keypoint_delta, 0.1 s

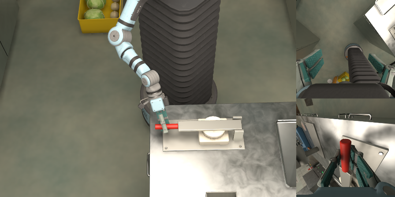R -28 1679 982, 24 76 -61, 1 63 78, 23. L 593 1326 1414, 0 100 0, -71 0 -70, 120. Camera 1760, -5 83 56, 100 6 0

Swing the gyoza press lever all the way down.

R500502498500503504500498497 L499500497501501500500500500
